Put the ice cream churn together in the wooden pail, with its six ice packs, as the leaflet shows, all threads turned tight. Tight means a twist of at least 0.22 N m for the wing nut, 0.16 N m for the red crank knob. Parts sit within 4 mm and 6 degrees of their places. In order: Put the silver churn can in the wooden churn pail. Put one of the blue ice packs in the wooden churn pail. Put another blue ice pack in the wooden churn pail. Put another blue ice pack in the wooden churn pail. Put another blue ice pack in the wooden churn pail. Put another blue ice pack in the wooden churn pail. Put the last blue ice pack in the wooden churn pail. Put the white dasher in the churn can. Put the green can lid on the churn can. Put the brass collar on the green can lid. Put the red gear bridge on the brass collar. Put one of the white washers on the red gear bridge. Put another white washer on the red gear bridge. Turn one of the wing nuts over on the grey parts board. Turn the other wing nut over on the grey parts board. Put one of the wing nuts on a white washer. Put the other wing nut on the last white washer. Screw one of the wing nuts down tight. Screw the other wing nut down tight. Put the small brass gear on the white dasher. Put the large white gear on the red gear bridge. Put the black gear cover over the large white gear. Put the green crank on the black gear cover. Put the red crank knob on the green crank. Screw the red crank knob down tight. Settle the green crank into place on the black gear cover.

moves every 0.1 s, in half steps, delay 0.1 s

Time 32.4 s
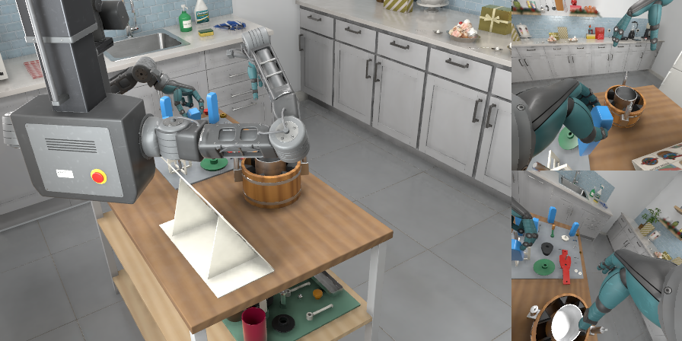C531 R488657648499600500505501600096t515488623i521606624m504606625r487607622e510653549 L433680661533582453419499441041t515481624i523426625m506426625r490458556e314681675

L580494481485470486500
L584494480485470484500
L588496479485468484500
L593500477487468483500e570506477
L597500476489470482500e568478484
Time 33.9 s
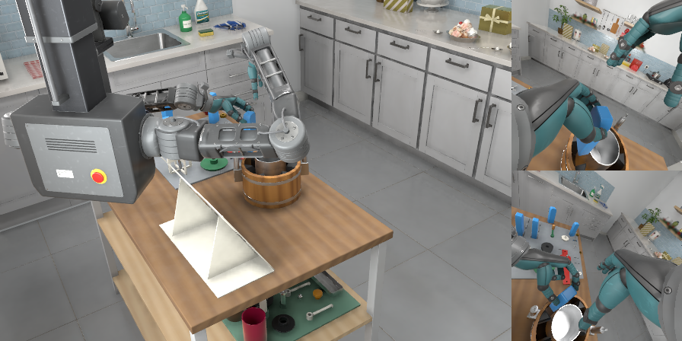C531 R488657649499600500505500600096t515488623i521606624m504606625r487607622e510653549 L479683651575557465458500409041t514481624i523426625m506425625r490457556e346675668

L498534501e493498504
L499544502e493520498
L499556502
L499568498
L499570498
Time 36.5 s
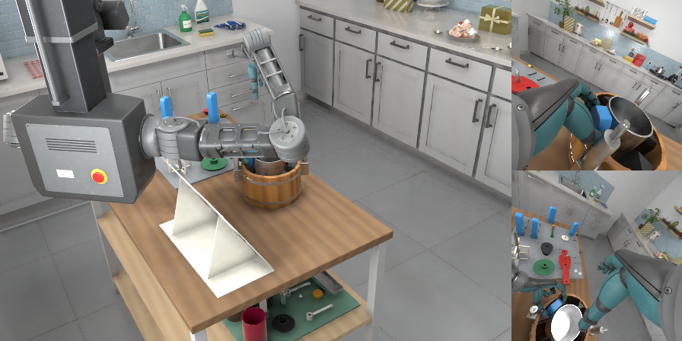C531 R488657649499600500505500600096t515488623i521606624m504606625r487607622e510653549 L479720651575556465458501409056t514488625i524418625m507415625r490459564e343694663

Lm497493500
Lt502506499
Lm497494500
Lt503506499
L496502499t503511499i500496500m497490500
L496482499t503512499m496489500
L496458499t502513499m496488500
L488430501499496504500t501512499m498494500e500456521
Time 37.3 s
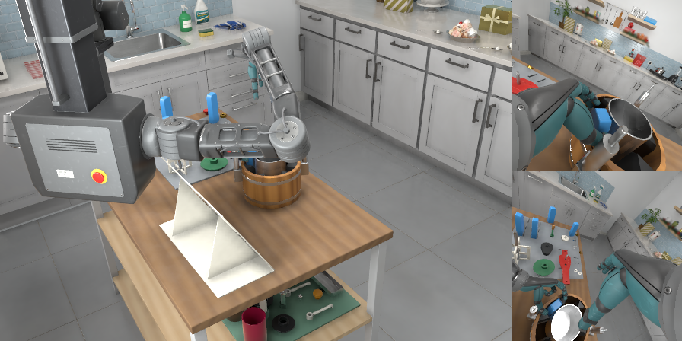C531 R488657649499600500505500600096t515488623i521606624m504606625r487607622e510653549 L478716652575556466458500409066t516491624i524414625m504405625r490459565e343692664

L479412506498494509500m502506500e496440528
L454418522498490513500m503509500e480428537
L431440543499484517500t500502500e458420543
L419456557499482519500t499495501m501504500e449430538
L418468561498482521500t498493501e446450528
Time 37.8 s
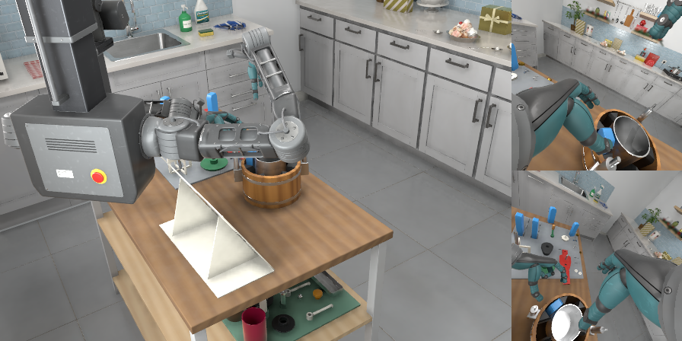C531 R488657649499600500505500600096t515488623i521606624m504606625r487607622e510653549 L464698661571565474469495405070t516499624i524414625m506413625r490459565e335674673

L416476562498480523500t499494501e446460522
L415480560499478525500e449458519
L414484563499478525500e454458515
L414488563497476526500e453466512
L416490562498476528500e459468508
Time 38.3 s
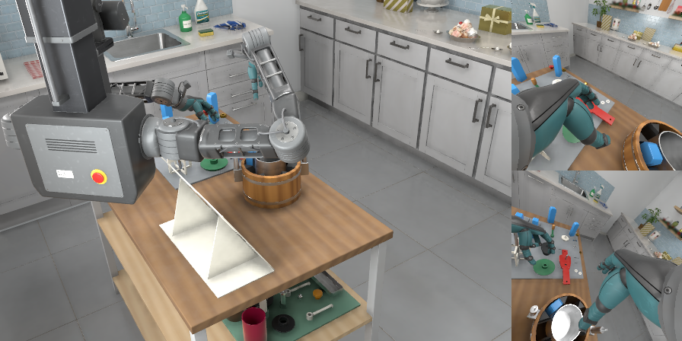C531 R488657649499600500505500600096t515488623i521606624m504606625r487607622e510653549 L441693678560579486492488401064t515493625i524414625m506414625r490459565e321664678

L418492561498476530500e466466506
L418496561498474530500e470468505
L418498561498474530500e473470502
L418500563498474530500e475474501
L417504564498474528500e477482500
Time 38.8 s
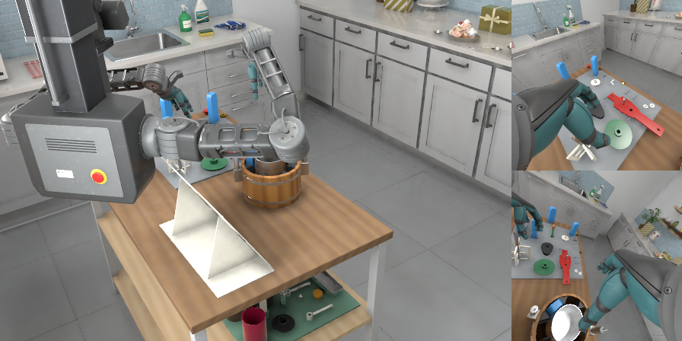C531 R488657649499600500505500600096t515488623i521606624m504606625r487607622e510653549 L417693695539592496519488403064t515493625i524414625m506414625r490459565e312656679

L418506561498476528500e473482500
L418510561499478525500
L418512563499478525500
L418518563498478523500
L418524561498480521500e477494498
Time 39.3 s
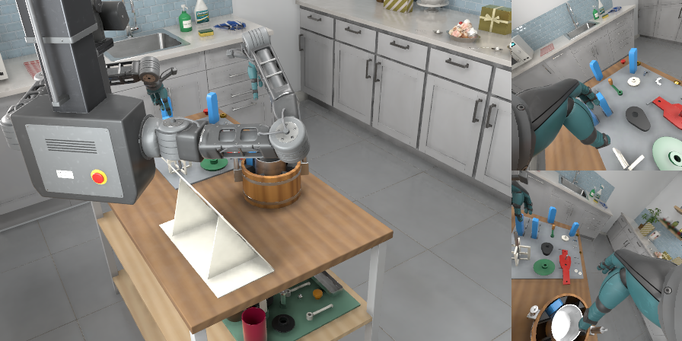C531 R488657649499600500505500600096t515488623i521606624m504606625r487607622e510653550 L394696712517598500542493409064t515493625i524414625m506414625r490459565e305653679

L419532559498482521500
L427542557499482519500
L439554549501484516500
L459554531500488513500
L481546512500494508500
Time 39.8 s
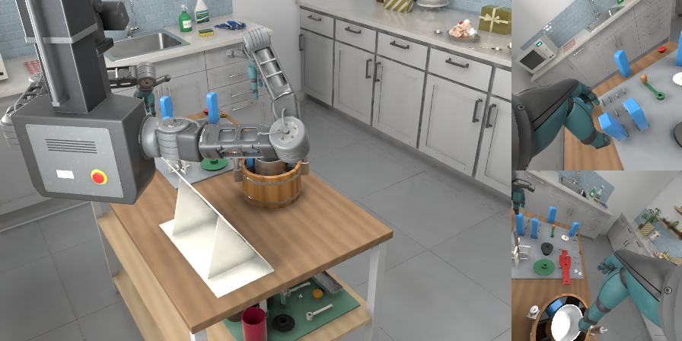C531 R488657649499600500505500600096t515488623i521606624m504606625r487607622e510653550 L375708725501600500556499417064t515493625i524414625m506414625r490459565e301656678

L497526503
hold
L500500500
hold
L500504500
L501516502500502500500
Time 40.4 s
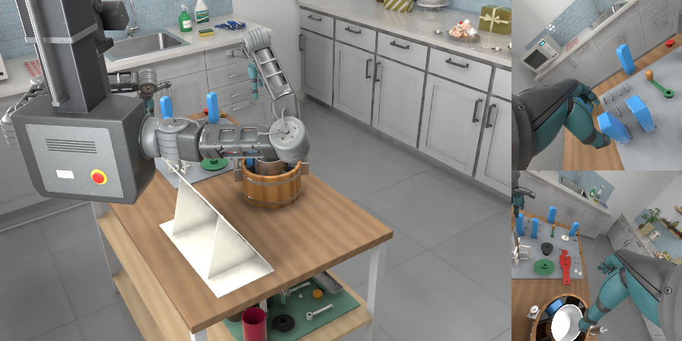C531 R488657649499600500505500600096t515488623i521606624m504606625r487607622e510653550 L374711726499600500556501417064t515493625i524414625m506414625r490459565e301658679

L501530502500506500500e496504499
L500538500
L500538500500502500500
L500534500
L500524500
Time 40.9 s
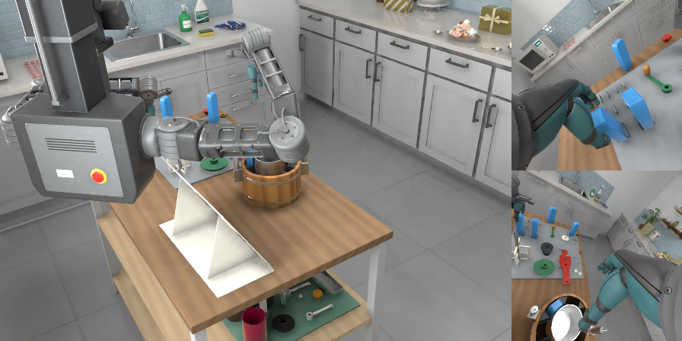C531 R488657649499600500505500600096t515488623i521606624m504606625r487607622e510653549 L374720726499600500554501416064t515493625i524414625m506414625r490459565e301661678

hold
L500502500
hold
hold
Lt500496500i500505500m500505500
hold
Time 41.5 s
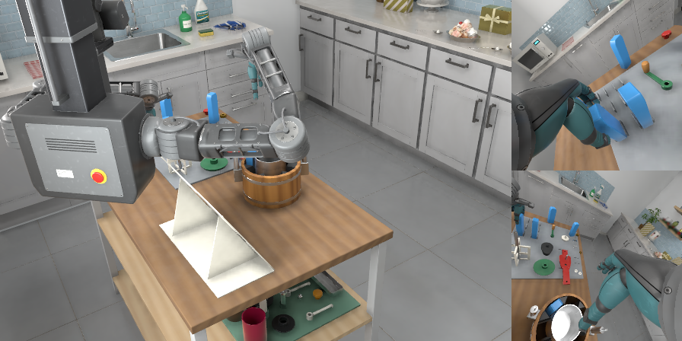C531 R488657649499600500505500600096t515488623i521606624m504606625r487607622e510653549 L374722726499600500554501416063t515492625i524415625m506414625r490459565e301662678

Li500505500m500505500
Lt500496500i500505500m500505500
Lt500496500i500505500m500505500
Li500505500m500505500
Lt500496500i500505500m500505500
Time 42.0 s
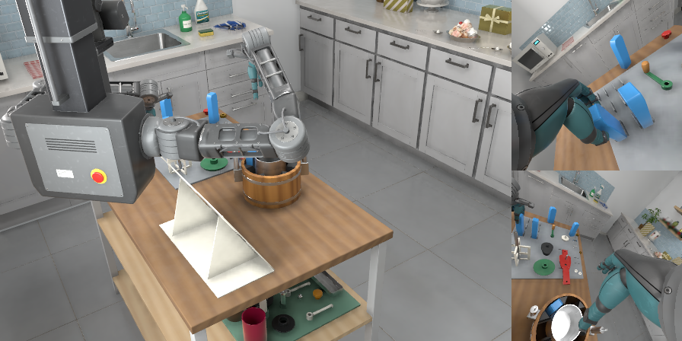C531 R488657649499600500505500600096t515488623i521606624m504606625r487607622e510653549 L374722726499600500554501416048t515486625i524423625m506423625r490459565e301662678

Lt500496500i500505500m500505500
Lt500496500i500505500m500505500
Li500501500m500501500
Lt500487498i499504499m500504499r500500498
Lt501479496i499508498m500508497r500500497
Lt501478495i499510498m500510497
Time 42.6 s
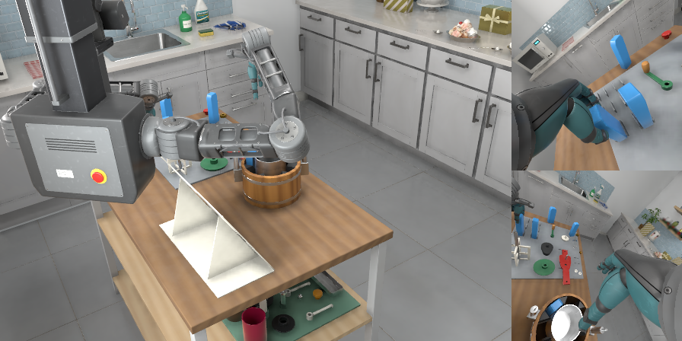C531 R488657649499600500505500600096t515488623i521606624m504606625r487607622e510653549 L374722726499600500554501416043t515484625i524426625m506425625r490459565e301662678

Lt502478495i499513497m500512496r500500497
Li499513498r500500497
hold
Li499512498m499512497r500499497
L500496500
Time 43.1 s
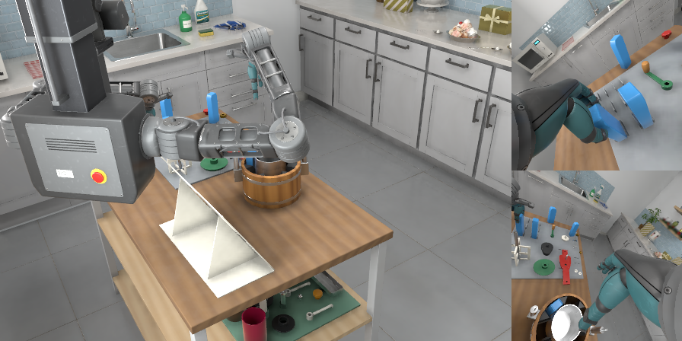C531 R488657649499600500505500600096t515488623i521606624m504606625r487607622e510653549 L374722726499600500554501416042t516483624i524427625m506426625r490459560e301662678

L500488500
L500474500m500511497r500499498
L498462501
L498444501
L500422500e500460500
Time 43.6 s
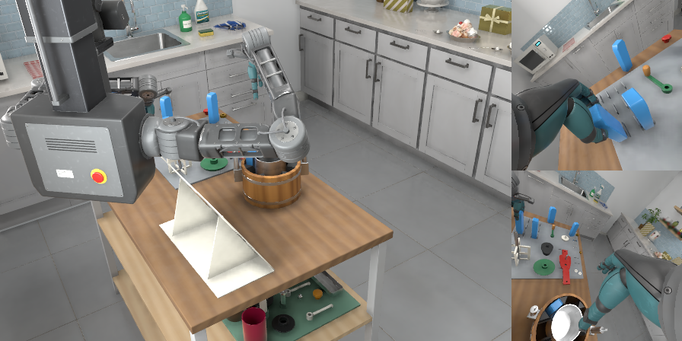C531 R488657648499600500505500600096t515488623i521606624m504606625r487607622e510653549 L374714726499600500554501416042t516483624i524427625m507426625r490457557e300659678

L502406499
L500400500
L500402500e503454497
L500404500e508434493
L502418499e505432490
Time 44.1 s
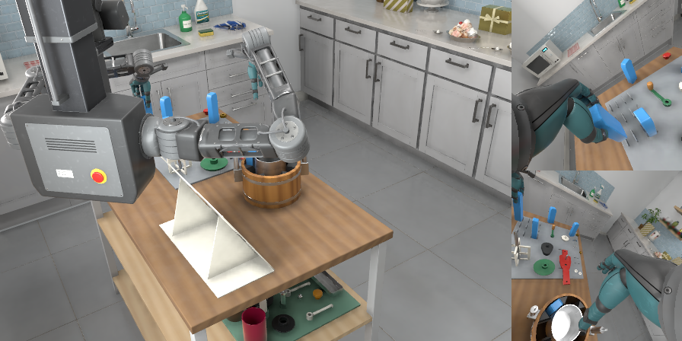C531 R488657648499600500505500600096t515488623i521606624m504606625r487607622e510653549 L374688726500600500554500416042t516483624i524427625m507426625r490457557e301645678

L500440500e503444489
L500464500e506462492
hold
hold
hold
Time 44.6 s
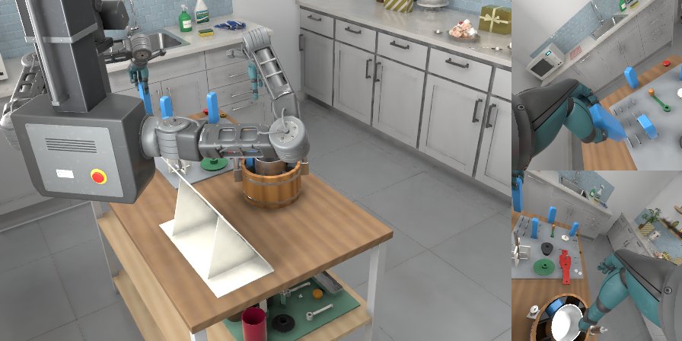C531 R488657648499600500505500600096t515488623i521606624m504606625r487607622e510653549 L374679726499600500554500416042t516483624i524427625m507426625r490457557e301636676

B500500497
B500500490
B500500479
L500498500 B500500467
B500500456
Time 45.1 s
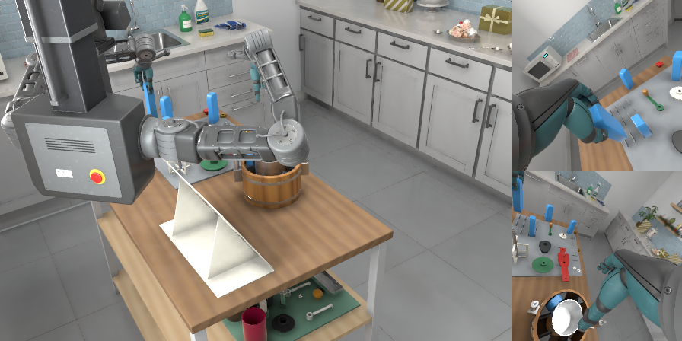C531 R492657641499600500511500599096t515488623i521606624m504606625r487607622e508653541 L383679725499600500549500413042t516483624i524427625m507426625r490457557e307636680

B500500447
B500500439
B500500433
B500500428
B500500424
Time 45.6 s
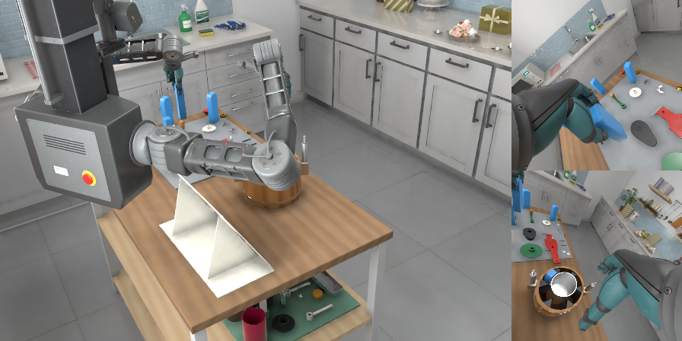C531 R505657610499600500534500594096t515488623i521606624m504606625r487607622e496653509 L418679717499600500527500404042t516483624i524427625m507426625r490457557e334636691

B500500422
B500500423
B500500425
B500500428
B500500433
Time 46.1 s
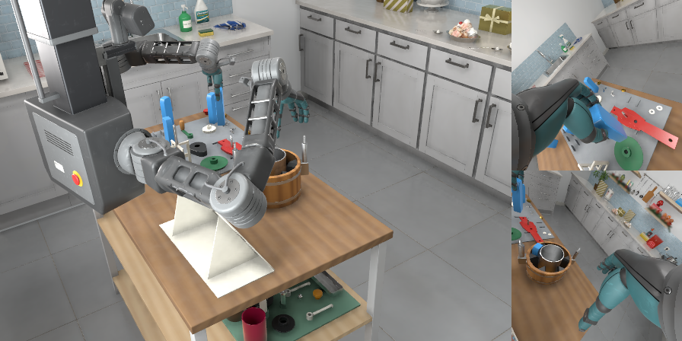C531 R509657569499600500560500580096t515488623i521606624m504606625r487607622e472653475 L458679697499600500498500400042t516483624i524427625m507426625r490457557e369636696

B500500440
B500500448
B500500457
B500500467
B500500478
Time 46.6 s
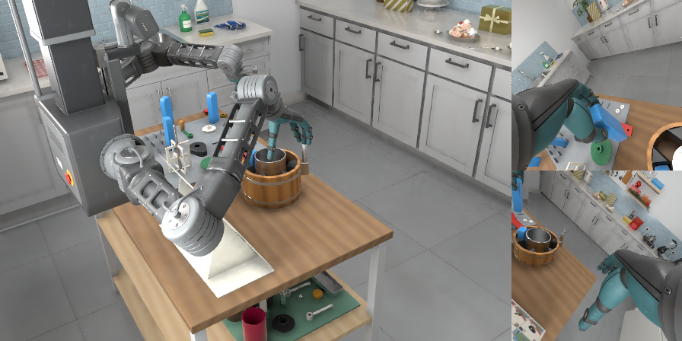C531 R506657543499600500574500568096t515488623i521606624m504606625r487607622e452653457 L479679678500600500479500402042t516483624i524427625m507426625r490457557e392636694

B500500489
hold
hold
hold
hold
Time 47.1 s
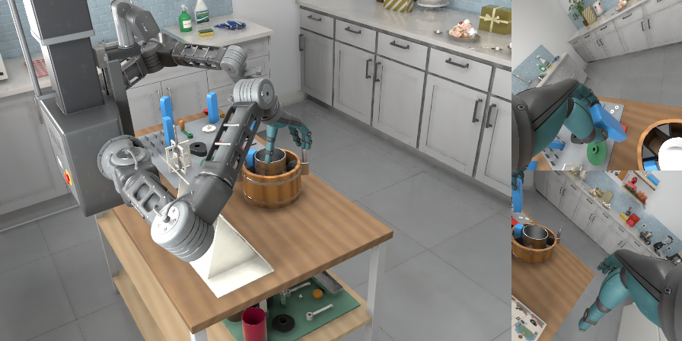C531 R506657541499600500575500566096t515488623i521606624m504606625r487607622e450653456 L481679676500600501478500403042t516483624i524427625m507426625r490457557e394636693

L503494495500508500500
L506490492500516500500
L511488488500526500500
L516488485500534500500
L518490482500538500500
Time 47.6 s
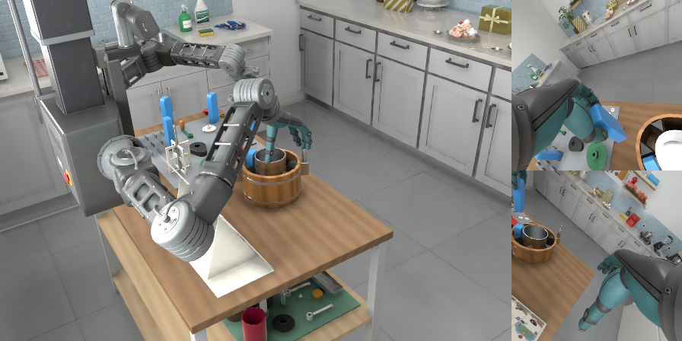C531 R506657541499600500575500566096t515488623i521606624m504606625r487607622e450653456 L483677674500600501460500408042t516483624i524427625m507426625r490457557e393636694

L516492483500538500500
L514494485498538501500
L514494485498538501500e490498507
L515494487499536498500
L515496487499536498500
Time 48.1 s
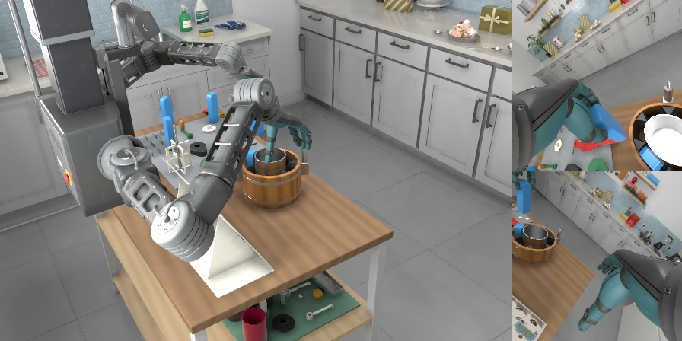C531 R506657541499600500575500566096t515488623i521606624m504606625r487607622e450653456 L487675669499600501430500428042t516483624i524427625m507426625r490457557e390636696

L514500485498538501500
L514498485498538501500
L515498487500538500500
L515502487499538498500
L516504485499538498500e495510506
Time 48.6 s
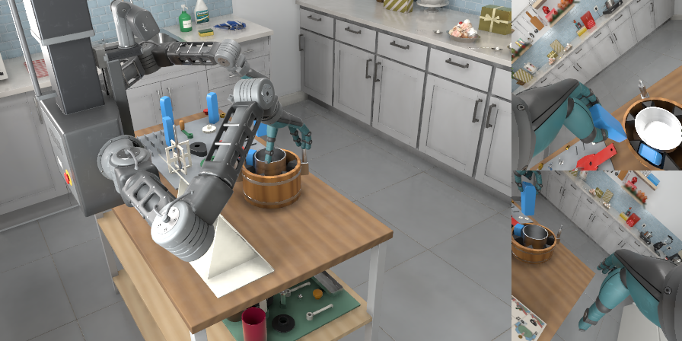C531 R506657541499600500575500566096t515488623i521606624m504606625r487607622e450653456 L492676665499600500409499458042t516483624i524427625m507426625r490457557e389640698

L516506485500536500500e501508502
L514510485498534501500e504514501
L513516488498532501500t503478495m499512496r500499499e502516501
L508522491500524500500
L505524496499516498500
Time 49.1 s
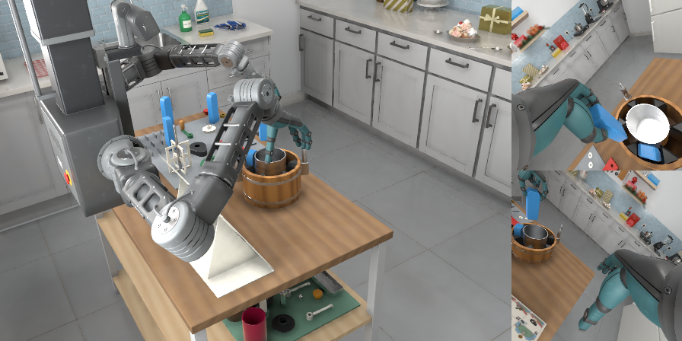C531 R506657541499600500575501566096t515488623i521606624m504606625r487607622e450653456 L495680662499600501401499487042t517483624i524427625m506426625r490457556e390643698

L502514499499508498500
L500504500
hold
Lt500478496m500511497
hold
L501506502
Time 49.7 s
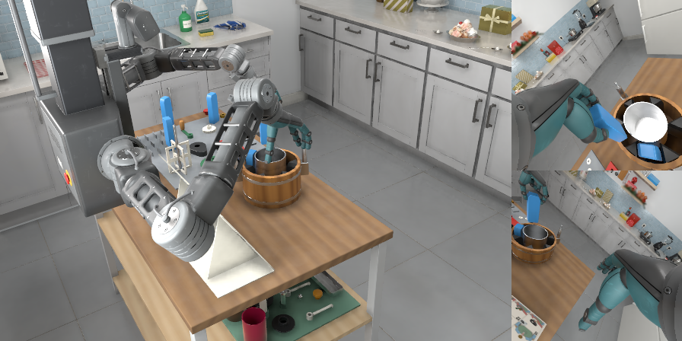C531 R506657541499600500575500566096t515488623i521606624m504606625r487607622e450653456 L495682662499600500400499491042t517483624i524427625m506427625r490457556e390645699

L501516502
L500526500
L500534500
L500552500
L500568500
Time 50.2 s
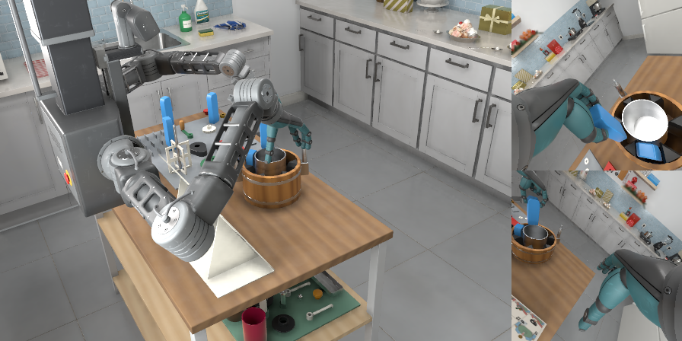C531 R506657541499600500575500566096t515488623i521606624m504606625r487607622e450653456 L495689662500600500400500491042t516483624i524427625m506427625r490457556e389649699

L500574500e495530506
L500576500e501528502
L500578500e497530503
L500574500e498532501
L500562500e498524501
